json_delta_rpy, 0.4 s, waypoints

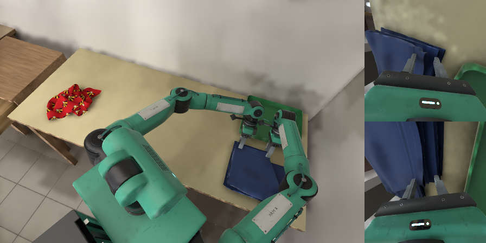R 695 -182 58, -43 -21 -88, 79 38 -48, 48. L 636 -52 55, -42 -20 -89, 80 38 -47, 48. Base. Camera 40 -150 1006, 41 37 -84, 71 -71 4

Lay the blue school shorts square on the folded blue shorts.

{"right": {"position": {"x": -1.0, "y": -0.7, "z": -6.2}}, "left": {"position": {"x": -1.3, "y": 0.2, "z": -6.0}}, "base": {"forward": 0.0, "left": -0.1, "turn_left": 0.0}}
